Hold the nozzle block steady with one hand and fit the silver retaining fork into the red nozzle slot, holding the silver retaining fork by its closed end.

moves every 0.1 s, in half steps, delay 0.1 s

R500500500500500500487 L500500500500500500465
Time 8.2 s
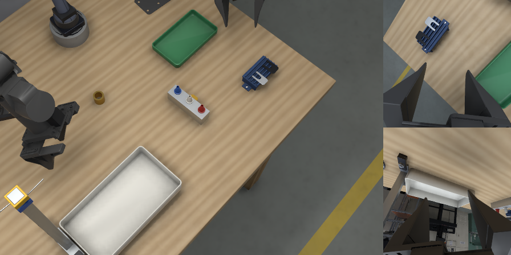C565 R437748345549583473511525596075 L543752438523586454410537523075

R512502508502512499500 L509502494506514489500
R530504521507530495500 L520502486518536469500
R554508545510544494500 L534504472528558452500
R580508567512550491500 L544502455535576441500
R592510586512552491500 L551502445539588435500
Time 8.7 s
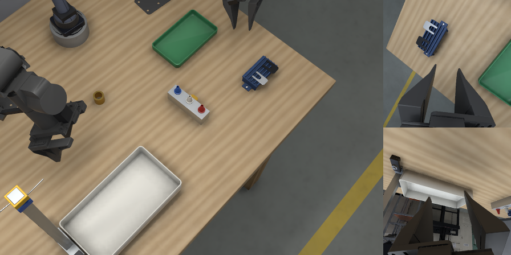C565 R442749350547584472517522596062 L544752435524586455418543539040

R594508596510552494500 L554502440540592433500
R594508601510552492500 L553502438542596432500
R595508600507552491500 L554504440544596431500
R595510600506550487500 L556504439543596429500
R598512597503550486500 L556506441545594429500
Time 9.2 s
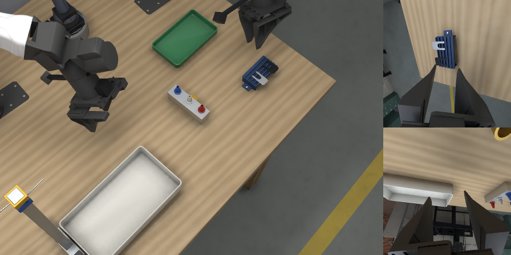C565 R461751370543585469536515592062 L552752422531586459469550581040

R602516595503548480500 L558512440545594429500
R604520594503546475500 L558520440547594428500
R602528595503542471500 L557526439546590430500
R603532597503538471500 L552528436545586435500
R597532588503532471500 L546524441539576441500
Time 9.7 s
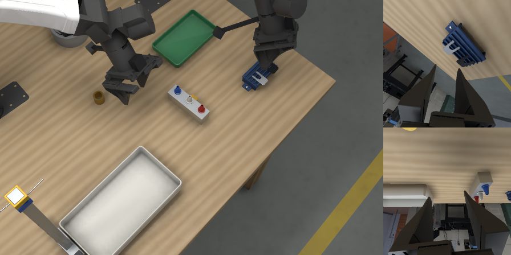C565 R480755390544582463555509583062 L559756409540582460533528590040

R583524575502526473500 L538520450532564451500
R562516553503520480500 L529516465524548463500
R544508534502514484500 L521510477518532474500
R530504516 L516506485510520481500
R517502506
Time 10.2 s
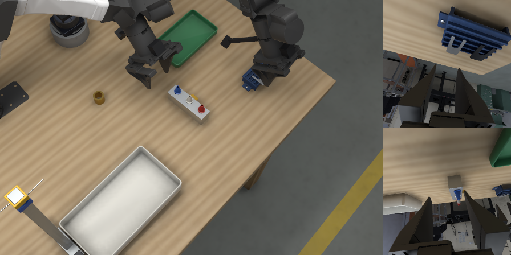C565 R492760403549577459564500577062 L563760402545579459565503576040

hold
hold
hold
L503508497499502496500
R506498500 L500516496498502494500
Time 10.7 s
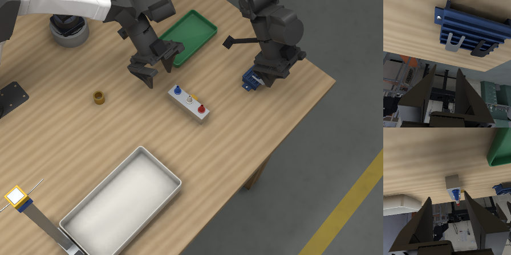C565 R493760404549577459565499576062 L564760401546578458567500574040

L499524496
L499528496497502493500
L500528500497502493500
L499526503
L498518505498502494500
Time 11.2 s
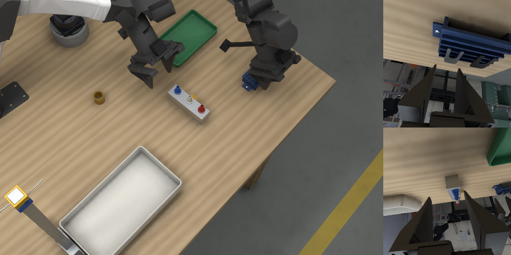C565 R493760404549577459565499576062 L562766402546578458568499573040

L498508507498502494500
L498500507
L500496504
hold
hold
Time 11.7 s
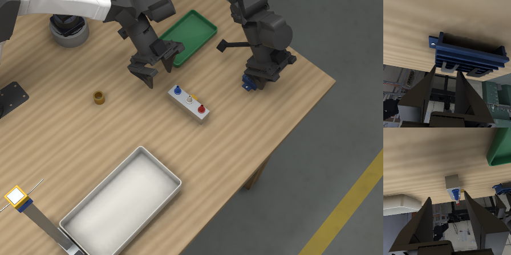C565 R493760404549577459565499576062 L560769404547578458568499573040

hold
L504494499499502496460
hold
hold
hold
L504496499499500498500
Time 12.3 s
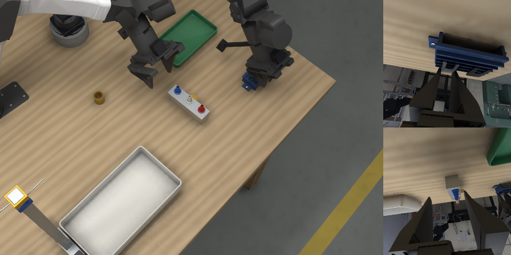C565 R493760404549577459565499576062 L561768404547577457569498573021

hold
L499492496499504498500
L491486495501512502500
L483484496501526504500
L474488500504544505500
L465496505504566505500
L459500510504586505500
L457500511504602505500
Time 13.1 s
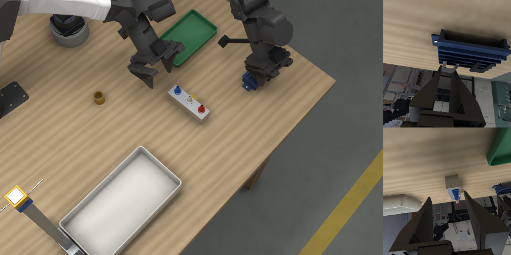C565 R493760404549577459565499576062 L559766403541578452577499564021

L451500511502612506500
L448498510500618506500
L442500512500620506500
L439504515500620506500
L437504521499620509500
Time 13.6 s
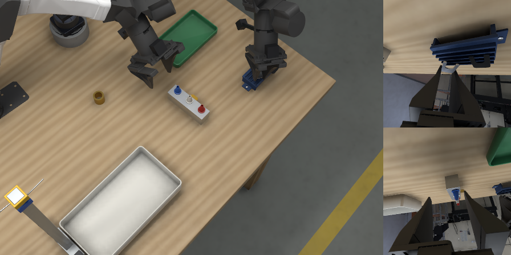C565 R493760404549577459565499576062 L555765405505579439600499507021

L436502523499620509500
L437500527499620509500
L439498526497616510500
L442498521497612510500
L449498518497602510500
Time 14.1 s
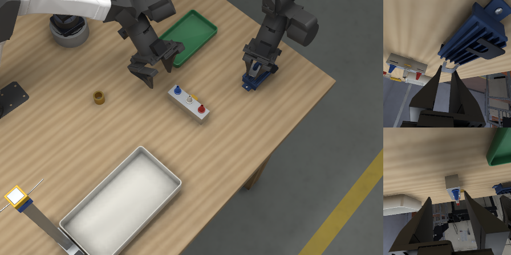C565 R493760404549577459565499576062 L550765406470579446587500451021

L459500516501588508500
L467500515500572506500
L475498512502554506500
L481498512501538504500
hold
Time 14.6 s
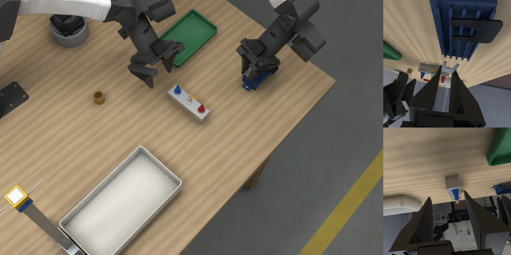C565 R493760404549577459565499576062 L545766406447577466554500416021

L491500510
hold
hold
hold
L507514502501504487500
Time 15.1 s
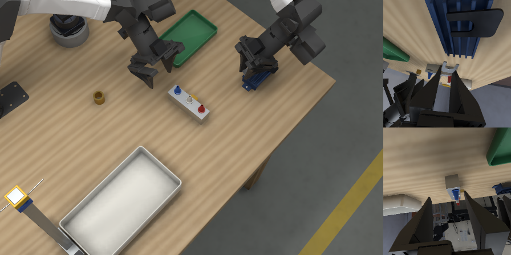C565 R493760404549577459565499576062 L544765407443577471546501411021

L510526498501504476500
L511534500500504474500
L511534500502504478500
L514528499
L514520497
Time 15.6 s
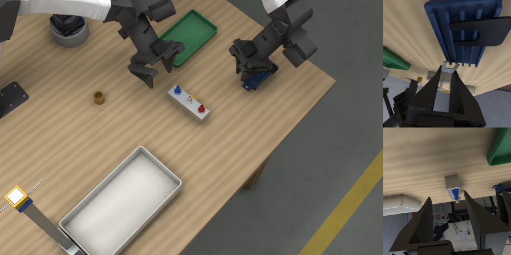C565 R493760404549577459565499576062 L543770408448581474543499410021

hold
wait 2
L511500496496494495500
L512496493491490495500
L512496493490490496500
L510498492
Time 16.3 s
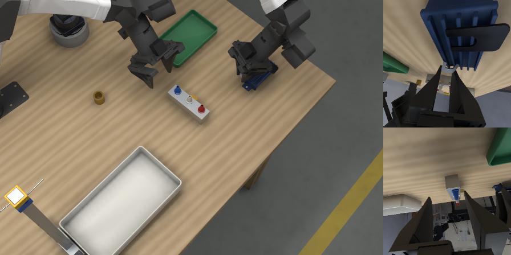C565 R493760404549577459565499576062 L544771408450582473544498410021

L508500493493494498500
hold
hold
L506498493
L508496493
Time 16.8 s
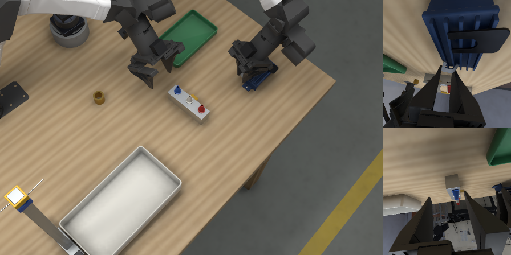C565 R493760404549577459565499576062 L544771408451582469547495412021

L506498493497498499500
L504502494
L501504497500498500500
L501504497
hold
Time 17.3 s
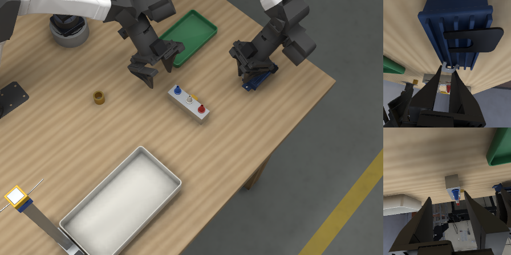C565 R493760404549577459565499576062 L545771407452582469547494412021

hold
L501502497500498500517
hold
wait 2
L500494506504494500500
L500478517512488502500
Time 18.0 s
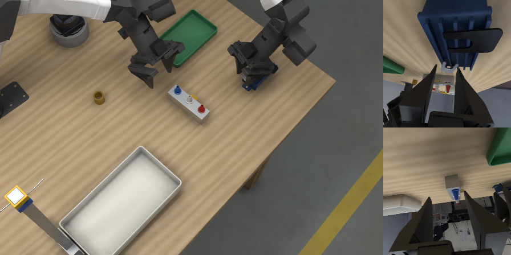C565 R493760404549577459565499576062 L545771407452582469547494412038

L501472523526472500500
L499474524543454500500
L500482522559428496500
L503488512568404492500
L507492506572382487500
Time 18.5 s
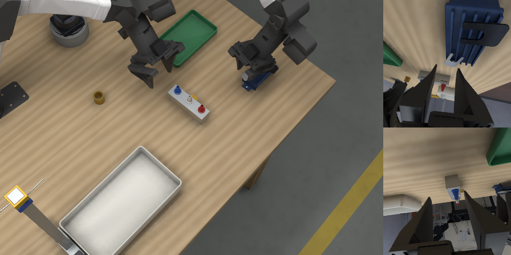C565 R493760404549577459565499576062 L545767408458587473562506422038

L510492503571366483500
L509492501565354479500
L507492502557348475500
L506494500549344472500
L506496500541340469500
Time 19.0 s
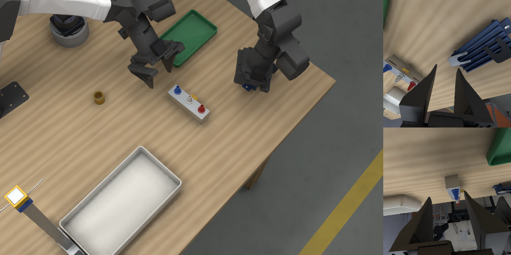C565 R493760404549577459565499576062 L545765407481597486598517486038

L506496498534338465500
L506496498526336462500
L507496497517336457500
L509498494509338453500
L508496493501338448500
